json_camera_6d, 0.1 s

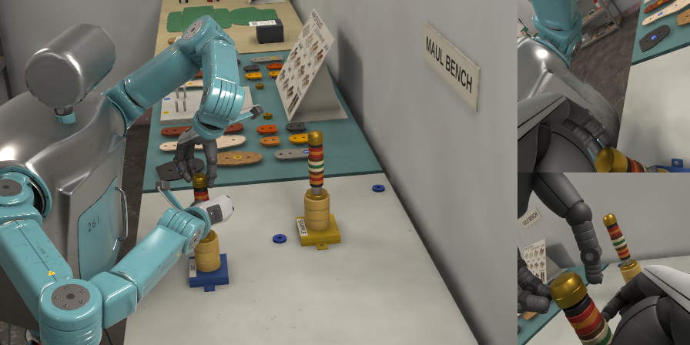R -115 72 1567, -33 2 94, 92 -21 33, 15, tips 15 26 124, 15 67 125, 6 45 63. L -120 10 1544, 6 90 42, 72 25 -65, 38, tips 15 -20 125, 21 -73 125, 4 -73 125. Base. Camera 902, -5 -90 -43
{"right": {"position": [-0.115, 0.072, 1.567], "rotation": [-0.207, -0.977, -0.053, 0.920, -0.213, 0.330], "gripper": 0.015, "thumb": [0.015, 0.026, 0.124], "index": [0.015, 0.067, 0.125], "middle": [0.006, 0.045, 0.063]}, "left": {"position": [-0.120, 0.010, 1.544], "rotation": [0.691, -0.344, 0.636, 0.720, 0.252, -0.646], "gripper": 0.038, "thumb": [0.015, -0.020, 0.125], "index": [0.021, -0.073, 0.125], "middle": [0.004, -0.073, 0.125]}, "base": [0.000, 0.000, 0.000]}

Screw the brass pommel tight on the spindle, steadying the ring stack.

{"right": {"position": [-0.115, 0.072, 1.567], "rotation": [-0.207, -0.977, -0.053, 0.920, -0.213, 0.330], "gripper": 0.000, "thumb": [0.016, 0.043, 0.119], "index": [0.018, 0.051, 0.120], "middle": [0.006, 0.045, 0.063]}, "left": {"position": [-0.120, 0.010, 1.545], "rotation": [0.297, -0.422, 0.857, 0.953, 0.078, -0.292], "gripper": 0.039, "thumb": [0.015, -0.020, 0.125], "index": [0.021, -0.073, 0.126], "middle": [0.004, -0.074, 0.125]}, "base": [0.000, 0.000, 0.000]}
